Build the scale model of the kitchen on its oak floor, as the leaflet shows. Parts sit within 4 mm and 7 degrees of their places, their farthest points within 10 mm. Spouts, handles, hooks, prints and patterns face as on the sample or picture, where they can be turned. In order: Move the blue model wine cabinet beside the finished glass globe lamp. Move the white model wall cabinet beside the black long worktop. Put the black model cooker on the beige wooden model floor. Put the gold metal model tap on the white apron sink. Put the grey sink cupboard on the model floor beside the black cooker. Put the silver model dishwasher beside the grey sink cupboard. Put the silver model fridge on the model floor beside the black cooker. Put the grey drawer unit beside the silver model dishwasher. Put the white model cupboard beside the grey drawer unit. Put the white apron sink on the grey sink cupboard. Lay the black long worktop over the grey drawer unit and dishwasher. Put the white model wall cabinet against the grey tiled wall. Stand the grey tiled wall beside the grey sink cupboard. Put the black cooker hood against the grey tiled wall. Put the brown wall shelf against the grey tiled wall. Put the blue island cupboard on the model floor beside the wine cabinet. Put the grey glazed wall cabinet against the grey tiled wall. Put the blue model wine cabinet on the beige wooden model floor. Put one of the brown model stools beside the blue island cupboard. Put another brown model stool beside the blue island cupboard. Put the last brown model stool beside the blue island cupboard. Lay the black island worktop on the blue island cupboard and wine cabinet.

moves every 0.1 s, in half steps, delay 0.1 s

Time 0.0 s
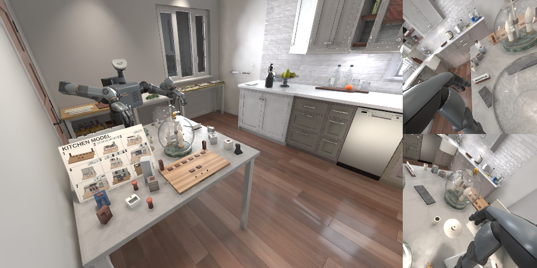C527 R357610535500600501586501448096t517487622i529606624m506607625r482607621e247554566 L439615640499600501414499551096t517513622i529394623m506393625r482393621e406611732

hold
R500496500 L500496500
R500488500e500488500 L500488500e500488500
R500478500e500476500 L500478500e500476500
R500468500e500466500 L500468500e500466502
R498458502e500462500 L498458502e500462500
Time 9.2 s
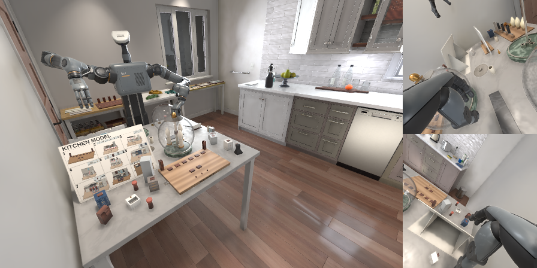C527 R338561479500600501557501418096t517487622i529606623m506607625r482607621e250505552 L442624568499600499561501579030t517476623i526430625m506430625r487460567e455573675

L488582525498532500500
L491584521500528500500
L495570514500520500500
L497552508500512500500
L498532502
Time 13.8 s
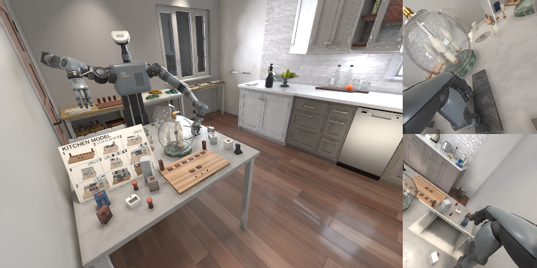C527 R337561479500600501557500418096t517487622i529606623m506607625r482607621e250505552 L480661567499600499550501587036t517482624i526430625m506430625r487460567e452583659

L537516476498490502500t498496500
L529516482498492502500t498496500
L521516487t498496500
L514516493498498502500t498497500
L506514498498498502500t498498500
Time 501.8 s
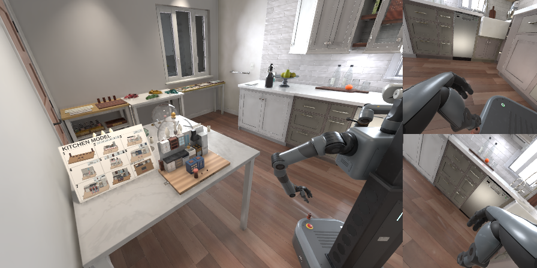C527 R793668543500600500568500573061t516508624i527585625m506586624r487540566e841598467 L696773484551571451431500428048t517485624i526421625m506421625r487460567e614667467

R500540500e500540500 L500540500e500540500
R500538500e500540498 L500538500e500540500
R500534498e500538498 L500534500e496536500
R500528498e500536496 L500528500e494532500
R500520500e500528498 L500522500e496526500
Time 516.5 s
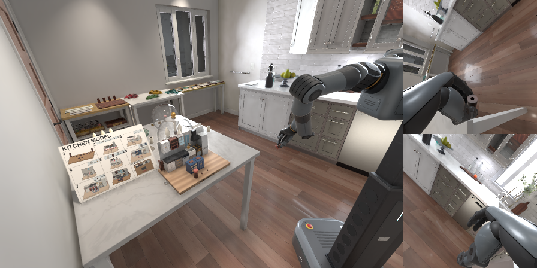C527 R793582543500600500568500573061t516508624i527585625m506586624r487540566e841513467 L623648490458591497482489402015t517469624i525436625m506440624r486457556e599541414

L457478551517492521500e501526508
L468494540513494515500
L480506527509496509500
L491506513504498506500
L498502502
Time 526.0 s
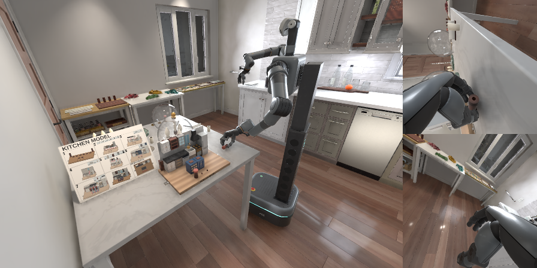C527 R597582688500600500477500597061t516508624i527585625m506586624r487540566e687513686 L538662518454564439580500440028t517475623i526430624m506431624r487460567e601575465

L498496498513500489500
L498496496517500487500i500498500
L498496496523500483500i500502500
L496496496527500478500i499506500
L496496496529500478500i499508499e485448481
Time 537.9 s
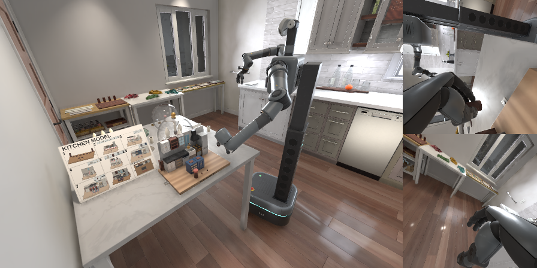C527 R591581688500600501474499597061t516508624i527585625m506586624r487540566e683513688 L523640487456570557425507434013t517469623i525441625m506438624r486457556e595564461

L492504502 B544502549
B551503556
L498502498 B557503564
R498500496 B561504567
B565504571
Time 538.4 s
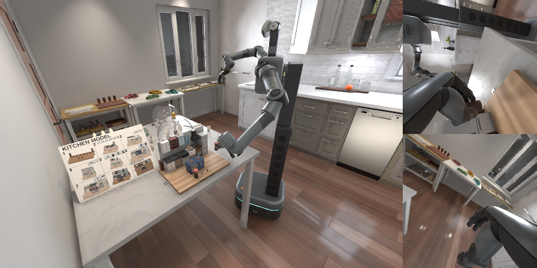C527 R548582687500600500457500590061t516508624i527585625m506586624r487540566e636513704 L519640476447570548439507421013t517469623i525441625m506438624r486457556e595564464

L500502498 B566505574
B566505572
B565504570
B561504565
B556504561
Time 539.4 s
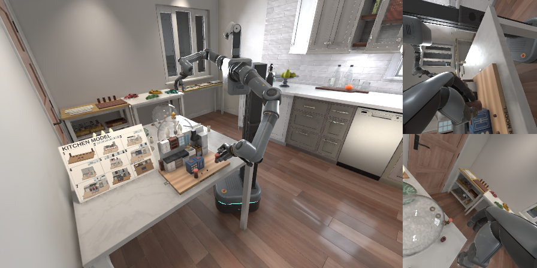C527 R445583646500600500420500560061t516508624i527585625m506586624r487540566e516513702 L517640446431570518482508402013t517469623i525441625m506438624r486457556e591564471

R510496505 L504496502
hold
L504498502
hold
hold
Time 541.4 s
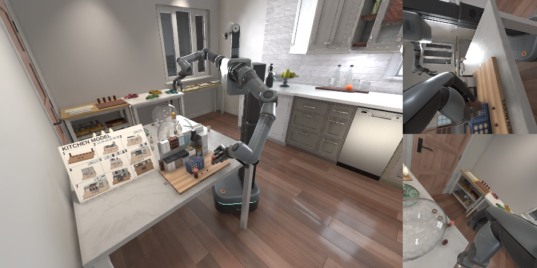C527 R442582643500600500419500558061t516508624i527585625m506586624r487540566e511513701 L510642443431571517484508402013t517469623i525441625m506438624r486457556e585566470

L439522490502498498500
L441528492
L449532493
L466532496502498500500
L484528497
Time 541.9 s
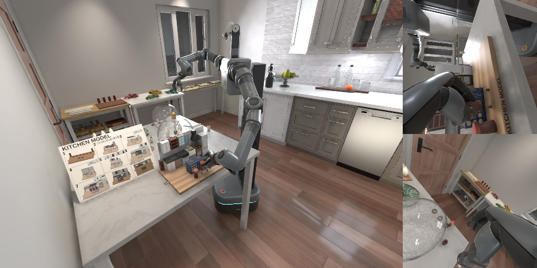C527 R442582643500600500419500558061t516508624i527585625m506586624r487540566e511513701 L495649441432571518485510402013t517469623i525441625m506438624r486457556e567574469

L496520498
L500512500
L502506500
L500504500
hold
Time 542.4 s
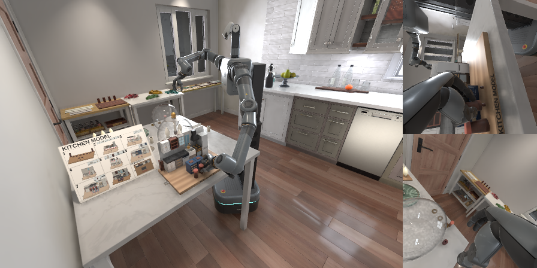C527 R442582643500600500419500558061t516508624i527585625m506586624r487540566e511513701 L494653441432571518485511402013t517469623i525441625m506438624r486457556e560578470

hold
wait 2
L502502500
L500506500
L500506500
L500506500
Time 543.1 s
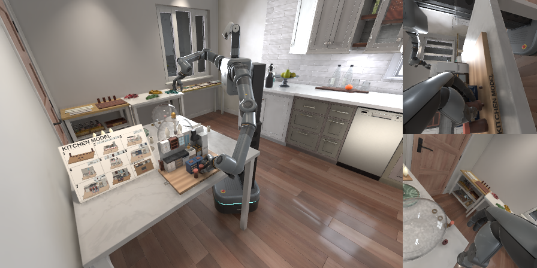C527 R442582643500600500419500558061t516508624i527585625m506586624r487540566e511513701 L494654441432571518485511402013t517469623i525441625m506438624r486457556e559578471

Lt502488497m500508496
L500506502
hold
L498508502
L498510500
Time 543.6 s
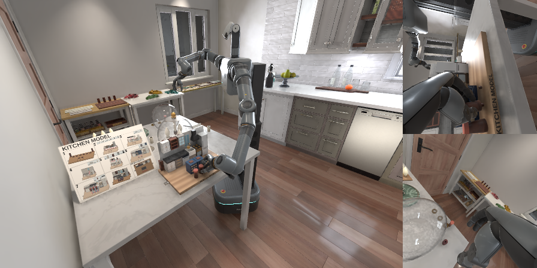C527 R442582644500600500419500558061t516508624i527585625m506586624r487540566e511513701 L494655441431571518485510402013t516469623i525442625m506438624r486457556e559578471

L500514500
L500516500
L500518500
L500518500
L500518500t505487496
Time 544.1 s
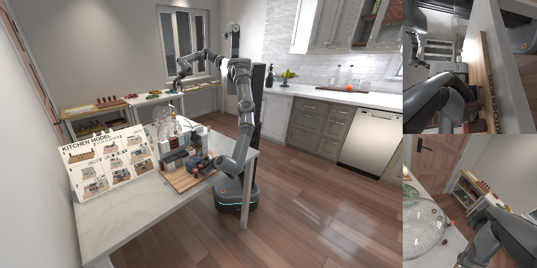C527 R442582644500600500419500558061t516508624i527585625m506586624r487540566e511513701 L494655441431570518485510402013t515469623i524442624m506437624r486457556e557579471

hold
Lt504487497i500506498m500507498
hold
hold
L500512500
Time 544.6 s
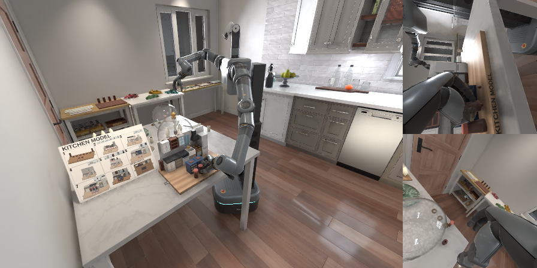C527 R442582644500600500419500558061t516508624i527585625m506586624r487540566e511513701 L493655441431570518485510402012t514469623i524442624m506437624r486457556e557579471

L500506500
L502504500
L502502502
L502502502
L504502502
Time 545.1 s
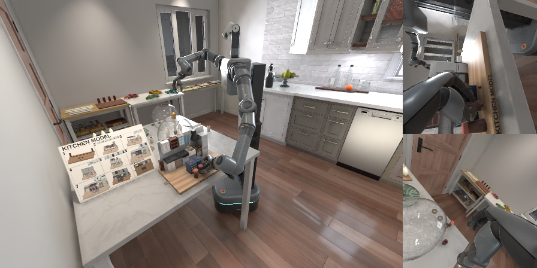C527 R442582643500600500419500558061t516508624i527585625m506586624r487540566e511513701 L494655441431571518486510402012t514468623i524442624m506437624r486457556e559579471

hold
L504504500
L504506500
L502508502
hold
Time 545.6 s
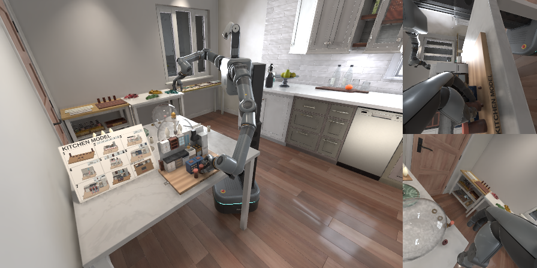C527 R442582643500600500419500558061t516508624i527585625m506586624r487540566e511513701 L494655441431571518485510402012t515468623i524442624m506437624r486457556e559578471

hold
hold
L502500500
L502494500
L502494500t502487496
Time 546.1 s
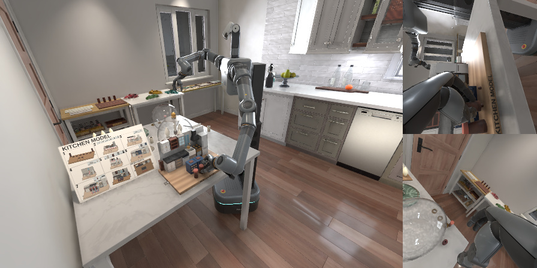C527 R442582643500600500419500558061t516508624i527585625m506586624r487540566e511513701 L494655441432571518485510402012t515469623i524443624m506437624r486457556e560578471

L502496500
L504500500
L502504500
L500504500
L502502498
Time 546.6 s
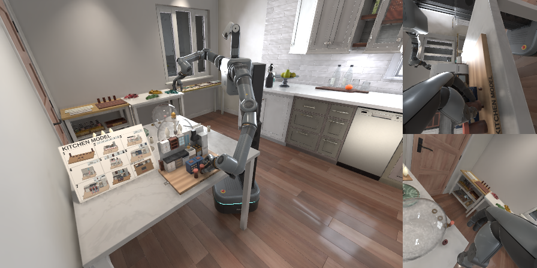C527 R442582643500600500419500558061t516508624i527585625m506586624r487540566e511513701 L495654441432571518486511402012t516468623i524442624m506438624r486457556e560578471

hold
L502502500
L500502500
L500504500
Lt500487496i500505498
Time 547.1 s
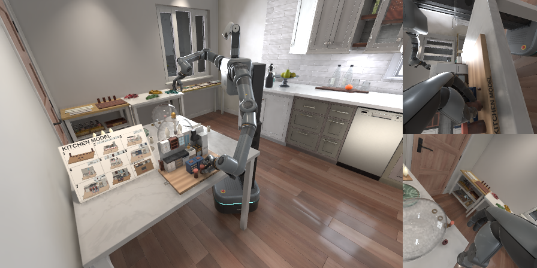C527 R442582643500600500419500558061t516508624i527585625m506586624r487540566e511513701 L495655440432571518486511402012t516468623i524442624m506438624r486457556e560578471

hold
hold
hold
hold
L502500502
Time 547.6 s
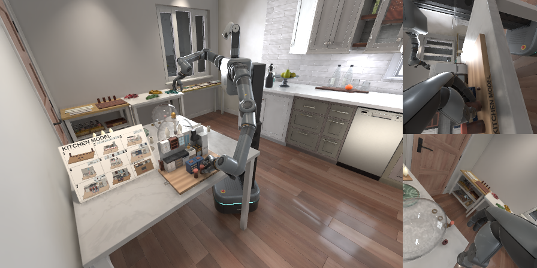C527 R442582643500600500419500558061t516508624i527585625m506586624r487540566e511513701 L495655440432571518486511402012t514468623i524443624m506437625r486457556e559578471

hold
hold
hold
L500502500t502487496i500503499m500508497
L498502500
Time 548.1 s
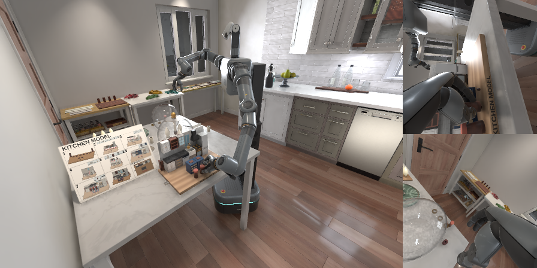C527 R442582643500600500419500558061t516508624i527585625m506586624r487540566e511513701 L496655440432571518486511402012t514468623i524443624m506437625r486457556e560578471

L496504502
L498506502
L498508500
L498506500
L500504502
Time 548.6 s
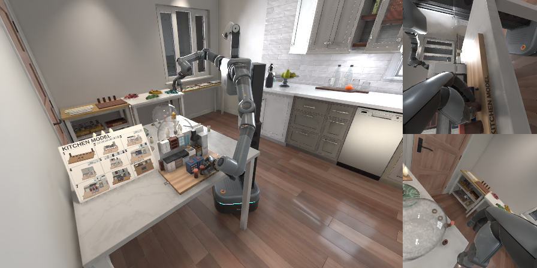C527 R442582643500600500419500558061t516508624i527585625m506586624r487540566e511513701 L495657440432571518486511402012t514468623i524443624m506437625r486457556e557579472

hold
L500504500
hold
hold
Rt500503500i500498500m500497500 Lt502491497i500502499m500507497
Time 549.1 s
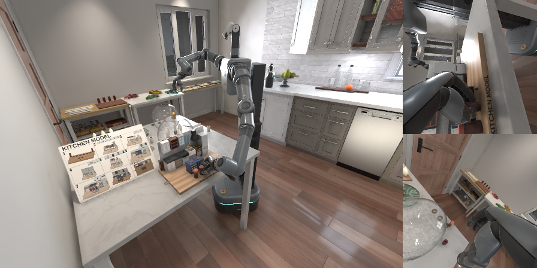C527 R442582643500600500419500558061t516508624i527585625m506586624r487540566e511513701 L495657440432571518486511402012t514468623i524443624m506437625r486457556e557580472

Rt500505500i500495500m500495500 Lt501497499i500501500m500502499
Rt500505500m500495500 Lt500501500i500499500m500499500
Rt500505500i500495500m500495500 Lt500501500i500498500m500499500
Rt500504500i500495500m500495500 Lt500501500i500498500m500498500
Rt500504500 L500502500t500502500i500497500m500498500
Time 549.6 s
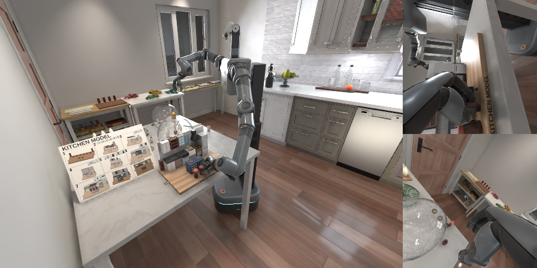C527 R442582643500600500419500558049t516514624i527579625m506579625r487540566e511513701 L495657441432571518486511402015t513470623i525442624m506435625r486457556e557580472

Rt500501500i500499500m500499500 Lt501505500i501492501m500495500r500501502
Rt501508499i500496499m500496499r500500499 Lt502508501i501489501m500494500r500501505
Rt500501500i500499500m500499500r500500501 Lt503506501m500496500r500501505
Rt501507499i500496499m500496499r500500499 Lt502503500r500501505
Rt500498500i500501500m500501500r500500501 Li500498500r500501505
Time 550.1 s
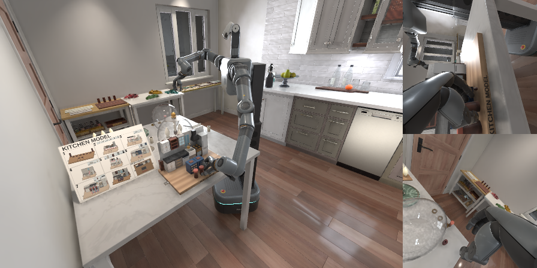C527 R442582643500600500419500558040t517519623i526575624m506575624r487540566e511513701 L495657441432571518485511402031t516477624i526431625m506429625r487458561e557580472

Lt501500500r500501505
R500500502500502500500m500502501
R500500506500508500500 L506494500
R501500512500514502500 L512488499
R499502518500522504500 L520482501500502500500
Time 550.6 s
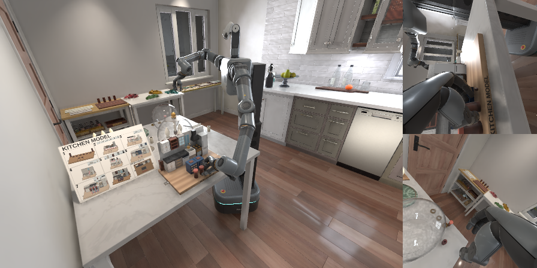C527 R442582644500600500421500562042t517518623i526576624m506576625r487540567e511513701 L496657441432571518485511402032t517478624i526429625m506429625r487460566e558579472

R499502522500528504500 L526476504498504500500
R500502524498532504500 L537472512498506500500
R500502526498536504500 L546468523498512500500
R498502526500536504500 L553468541496518500500
R496504524500534504500 L553472553496522500500
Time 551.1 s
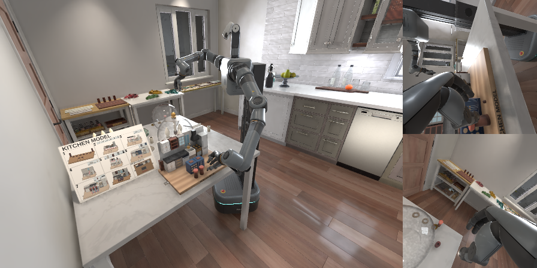C527 R441583651496600500443497582042t517518623i526576624m506576625r487540567e509514700 L505649444433572521479508403032t517478624i526429625m506429625r487460566e572573469

R496504524498534504500 L552480557496522498500
R496504524498536504500 L546486559498524500500
R496504524498536506500 L540490562498524500500
R495504522496534506500 L538494562498524500500e537478508
R495504522496534506500 L536496564498524502500
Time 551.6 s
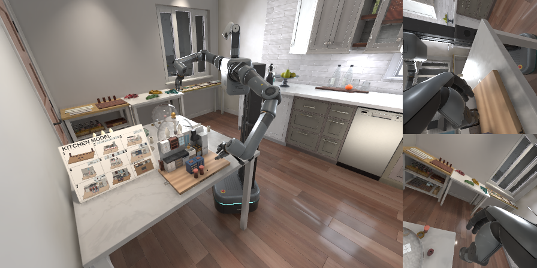C527 R440584657491600501473497596042t517518623i526576624m506576625r487540567e506515698 L519645461439573532458505409032t517478624i526429625m506429625r487460566e588561469

R495504522496534506500 L534498566498522502500
R493504520496534504500 L534500568498522502500
R493506520496534504500 L530502570500524502500
R493506520496534506500 L529506572500524502500
R493506520496534506500 L527506574500522502500
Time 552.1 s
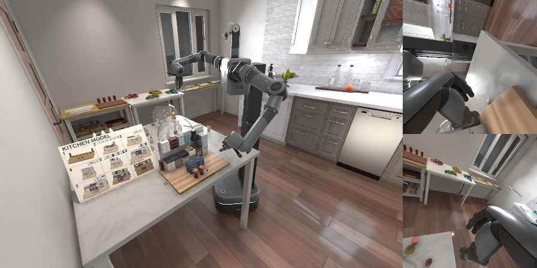C527 R438585662487599501503500600042t517518623i526576624m506576625r487540567e504517697 L527644478445572542441502419032t517478624i526429625m506429625r487460566e596556471

R493506518494534506500e494498494 L525508577500522502500
R493506518494534506500e494502496 L523508579500522502500
R491506519494532506500e494510498 L519510577502520502500
R491510519494532506500e496506498 L514510569502518500500
R491508519492534506500e496506498 L509508556500514500500
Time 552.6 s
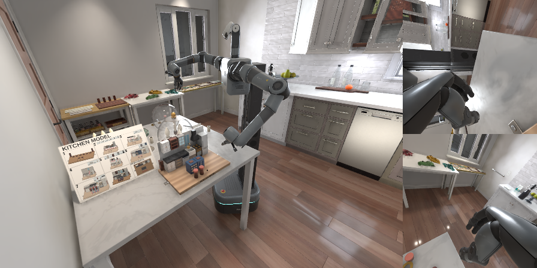C527 R435587668481598501537506593042t517518623i526576624m506576625r487540567e502519697 L534647502454571553425501434032t517478624i526429625m506429625r487460566e599554472

R491508519492534506500 L506506540500510500500
R493510516493534508500 L503502522
R491508515493532508500 L501500508
R491508515492532506500
R491510515490532507500
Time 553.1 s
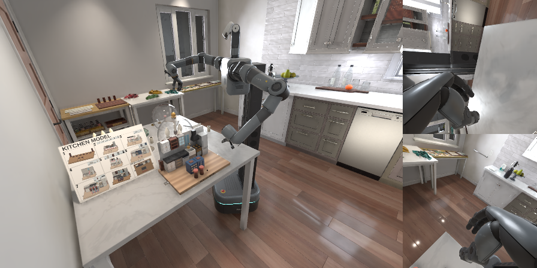C527 R433589673474597502564516575042t517518623i526576624m506576625r487540567e501521696 L535648510457571556421501439032t517478624i526429625m506429625r487460566e598555472

R491512515491532509500
R491512515491532509500
R491512515491532509500
R491514515489532509500
R491514513488532507500
